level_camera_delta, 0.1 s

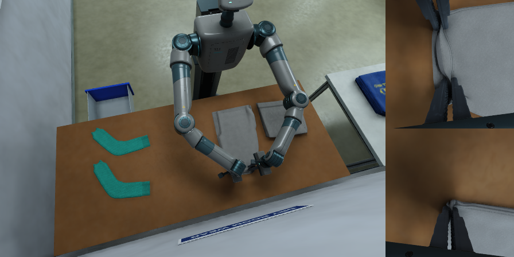R 285 1196 209, 13 99 8, -24 -5 97, 6. L 407 1195 239, -15 99 1, -23 -5 97, 9. Base. Camera 2034, 3 92 39, 100 -4 0

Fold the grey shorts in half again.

R498503503500500500501 L501505505500500500496 B500500500
